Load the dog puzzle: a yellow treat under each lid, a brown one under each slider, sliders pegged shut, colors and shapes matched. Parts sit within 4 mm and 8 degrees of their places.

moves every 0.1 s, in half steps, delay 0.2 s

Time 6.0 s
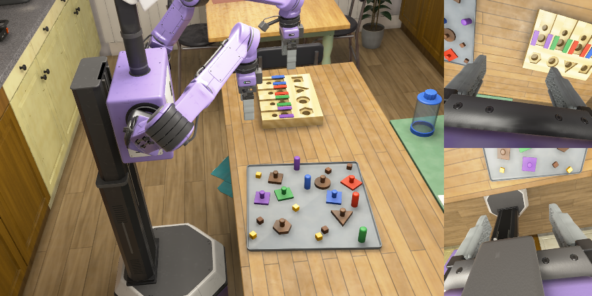C539 R503692530500600500506500400094e457656462 L541694601500600500494500600094e464641636

hold
B500500498
B500500493
B500500486
B500500478
B500500471
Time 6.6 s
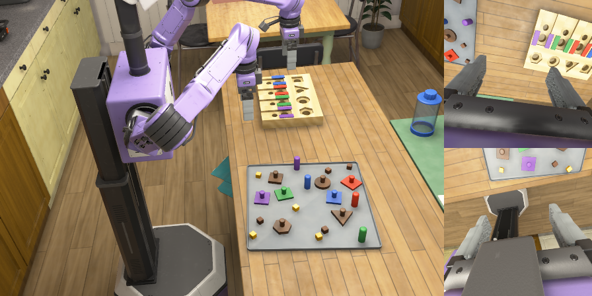C539 R502692529500600500505500400094e456656462 L541694600500600500495500600094e465641636

R498500498 B500500464
L500500498 B500500458
L500500498 B500500452
B500500446
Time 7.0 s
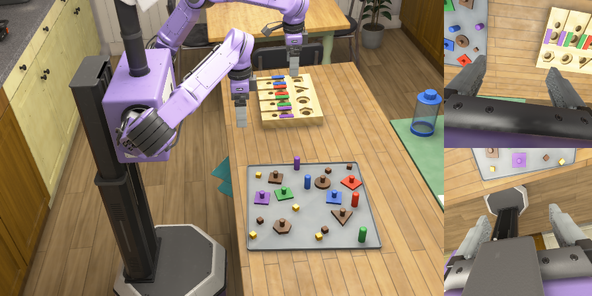C539 R498692520500600500496500400094e447656458 L543694587500600500504500600094e470641631

B500500440
R498500498 L498500498 B500500435
B500500431
L498498498 B500500427
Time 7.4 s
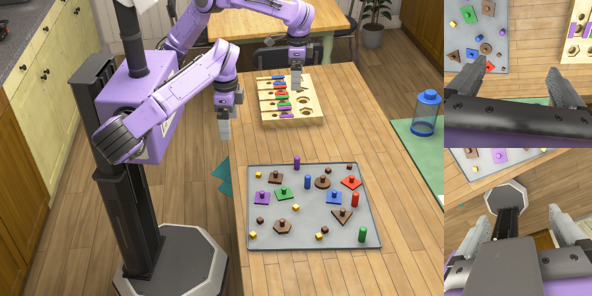C539 R487692506500600500479500402094e428656453 L543694564500600500521500598094e478641620

B500500424
B500500421
B500500418
B500500416
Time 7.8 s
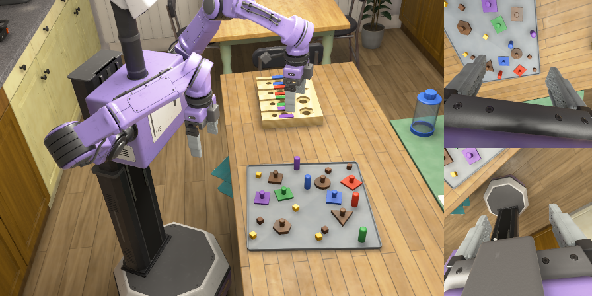C539 R470692489500600500458500409094e401656451 L538693534500600500542500591094e486641603

B500500415
B500500414
L500500500 B500500414
B500500415
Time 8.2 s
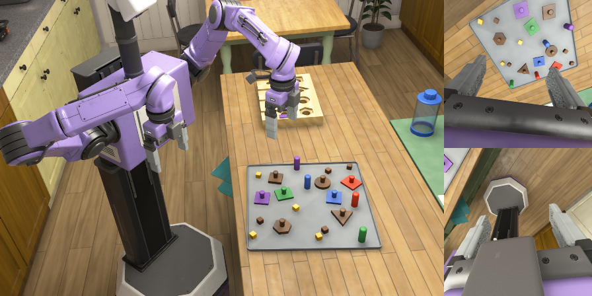C539 R447692476500600500437500422094e371656456 L524693502500600500563500578094e491641583

B500500416
B500500418
B500500421
B500500424
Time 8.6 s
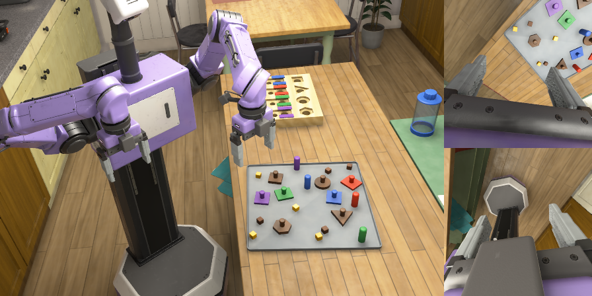C539 R421692469500600500419500441094e343656469 L502694475500600500581500559094e490641561

B500500427
B500500431
B500500436
B500500441
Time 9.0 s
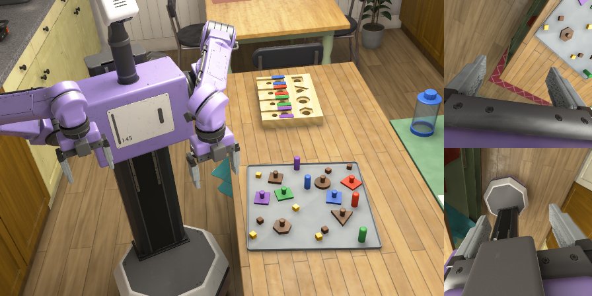C539 R397692468500600500408500460094e320656486 L477694456500600500592500540094e485641542

B500500447
B500500452
L504500501 B500500459
B500500465
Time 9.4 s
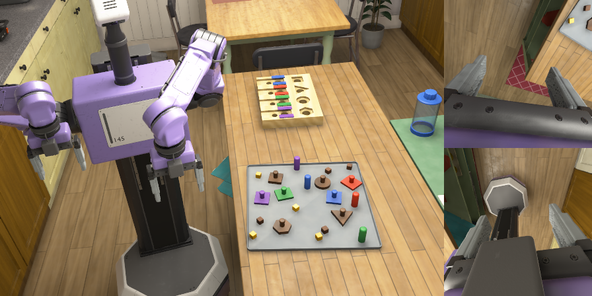C539 R379692471500600500403500477094e306656503 L456694446500600500597500523094e478641528

B500500472
R502498499 B500500479
B500500486
R504500499 L504500501
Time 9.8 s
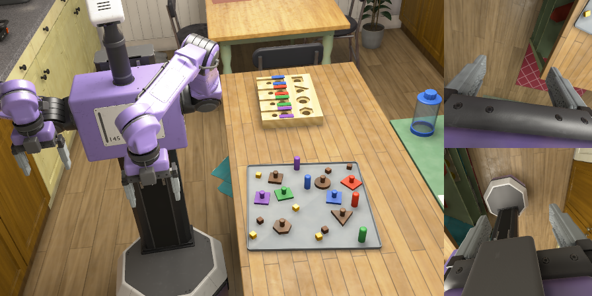C539 R369692474500600500401500486094e299656514 L444694441500600500599500514094e473641521

B505500498
B518500501
B533500500
R501504488 L501506488 B546500500
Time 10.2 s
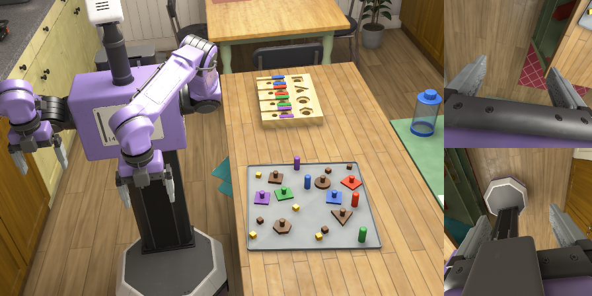C539 R368692474500600500401500488094e298656516 L442693440500600500599500512094e472641518

B555500500
B558500500
B555500500
B548500500
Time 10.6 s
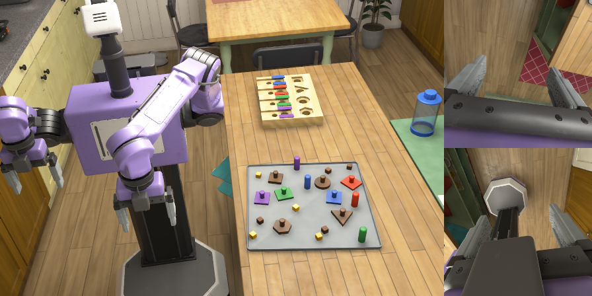C539 R370692453500600500401500488094e300656498 L444694419500600500599500512094e474641501

B536500500
B521500500
B507500502
B500500508
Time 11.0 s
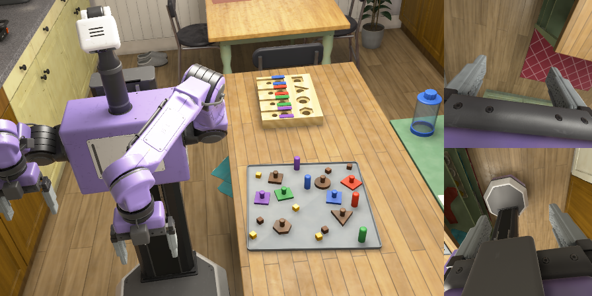C539 R373692433500600500401500488094e302656478 L446694400500600501599500512094e476641480

B498500517
B499500528
L505504497 B500500538
B501500547
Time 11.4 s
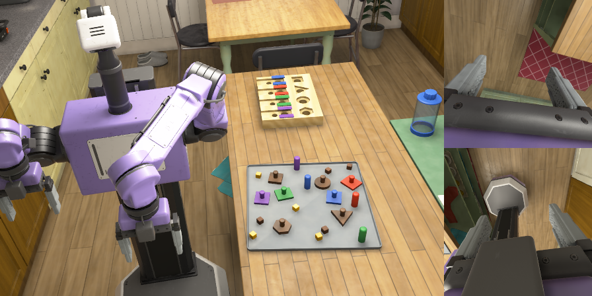C539 R376692434501600500401500485094e304656474 L450693402500600500599500515094e478641480

R504500499 L504500501 B500500554
B500500561
B500500568
L502498501 B500500573
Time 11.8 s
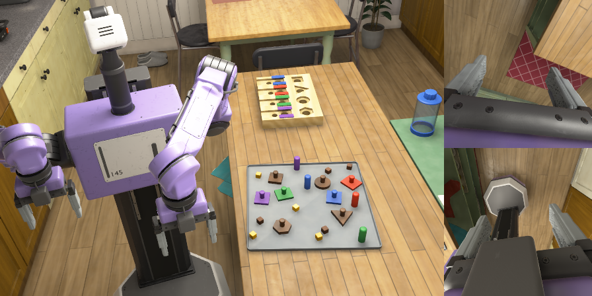C539 R391692428500600500404500471094e313656460 L470694409500600500596500529094e484641490

B500500577
L503500499 B500500579
B500500581
B500500582
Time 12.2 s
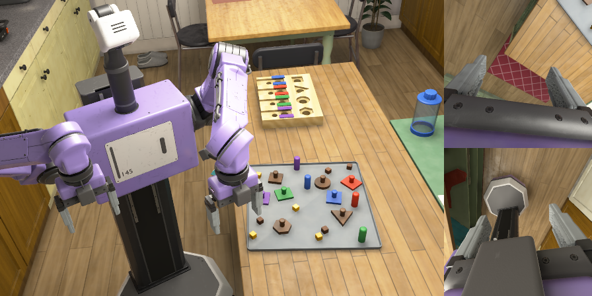C539 R415692427500600500413500451094e331656441 L496694425500600500587500550094e492641506

B500500582
B500500579
B500500576
R500500500 B500500571
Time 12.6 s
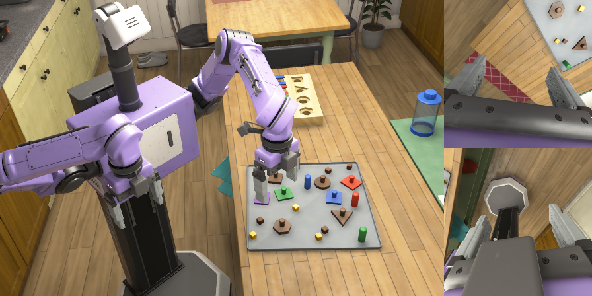C539 R440692431500600500428500431094e355656424 L519693448500600500572500569094e496641527

B500500566
B500500559
B500500552
L497500499 B500500544
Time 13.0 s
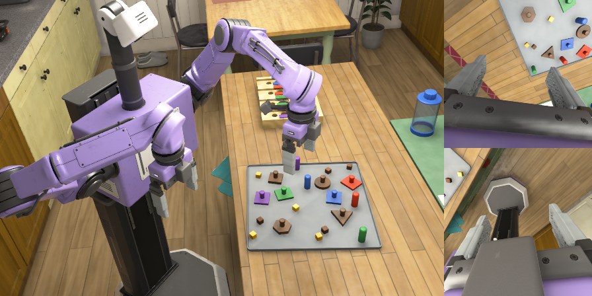C539 R461692439500600500443500418094e380656415 L535693473500600500556500583094e496641545

R497500499 B500500535
B500500525
L498500496 B500500515
R497500497
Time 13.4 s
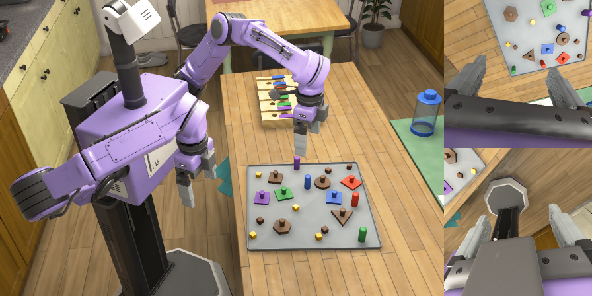C539 R472692446500600500454500411094e396656412 L541694489500600500546500589094e493640557

L499500496
hold
hold
hold
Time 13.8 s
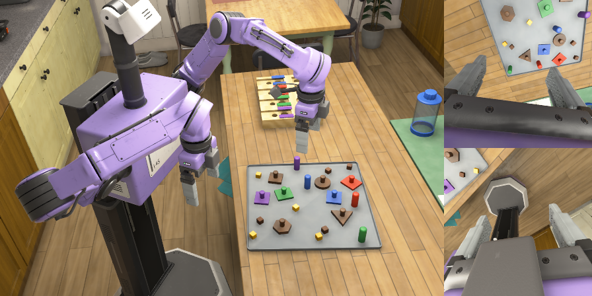C539 R473692447500600500456500410094e399656411 L542694490500600500544500590094e492641558

hold
E510499
E534497
E567494
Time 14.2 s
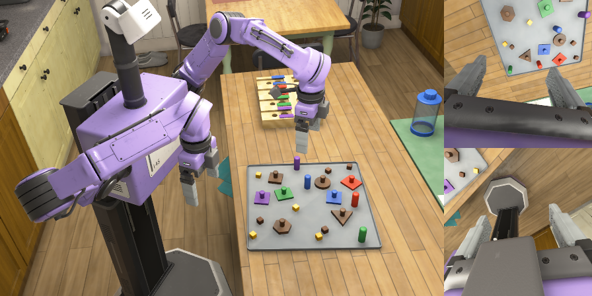C539 R473692447500600500456500410094e399656411 L542694490500600500544500590094e492641558

E600491
E621489
E627489
E615490
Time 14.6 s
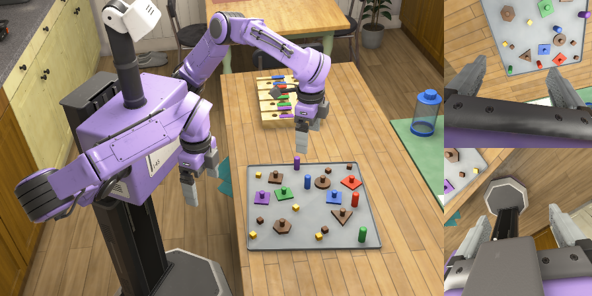C539 R473692447500600500456500410094e399656411 L542694490500600500544500590094e492641558

E587492
E552495
hold
hold
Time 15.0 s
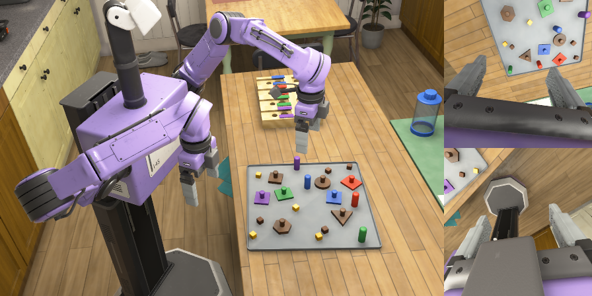C539 R473692447500600500456500410094e399656411 L542694490500600500544500590094e492641558

hold
hold
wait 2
R493500486500506500500 L493508510500504500500
R485500471500512500500 L483516521500506500500
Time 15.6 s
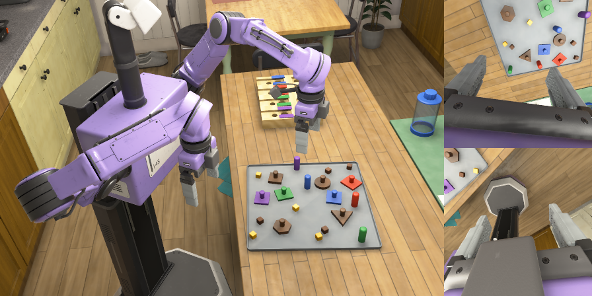C539 R473692447500600500456500410094e399656411 L542694490500600500544500590094e492641558

R477500456500518500500 L473528534500508500500
R472500447500522500500 L466534544500510500500
R469500441500526500500e461532484 L460540552500510500500
R468500433500528500500e464542478 L460542556500510500500
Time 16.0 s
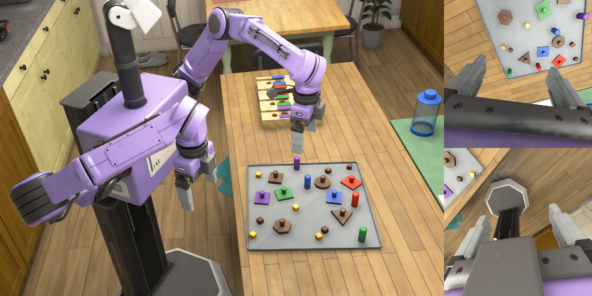C539 R471692442500600500449501414094e396657410 L539697494500600500547500588094e491639562

R465500430500528500500e463544480 L459546558500510500500
R465500430499528502500e463538485 L458544555500510500500
R466500433499528502500e465532490 L461540550502510501500
R468500438499526502500e469534490 L466534544502510501500
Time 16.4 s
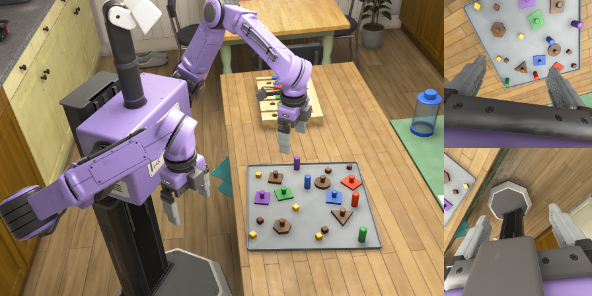C539 R465692431501600501436501423094e390663407 L532704503500600500553500585094e488635572

R471498444498524499500e476534491 L475528534502510501500
R478500454498520499500e482528491 L484520524500510500500
R486500469 L491512514
R493500483499506502500
